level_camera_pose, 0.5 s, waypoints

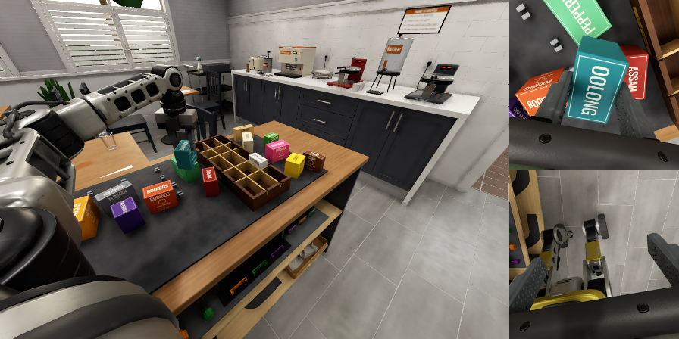R 291 204 13, 0 100 0, 81 0 -58, 110. L -235 290 539, -1 100 3, 100 1 -2, 46. Base. Head 35 35. Camera 470, 0 58 81, 100 0 0
R573551253500600500581500442110 L441573385499600503600501498046 B500500500 E500500

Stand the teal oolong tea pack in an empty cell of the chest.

L475573386496600505583500556044
